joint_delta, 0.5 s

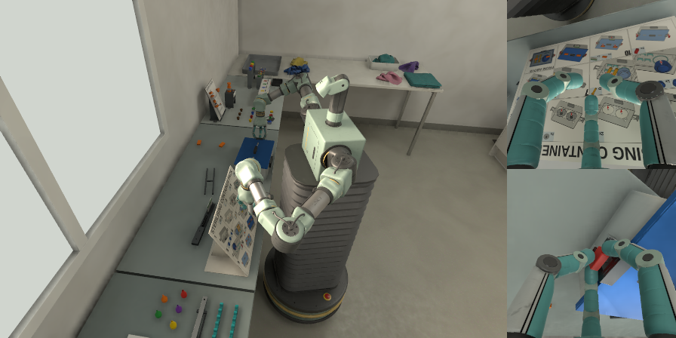R joints 61 101 -90 99 -98 72 78, 248 -583 96, 0 16 -99, 27 95 16, 17, tips 0 -4 145, 20 11 147, -20 11 147. L joints 79 48 -69 124 -127 121 126, 398 182 238, -4 -14 -99, -4 99 -13, 24, tips 0 20 147, 18 -10 147, -18 -10 147. Torso joints 440. Base. Camera 495 1042 1143, -10 -77 -63, -99 11 2

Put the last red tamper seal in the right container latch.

R499497497498501495502485t500500500i494500498m506500498 L500500500500500500500499t500500500i500500500m500501500 B500500500
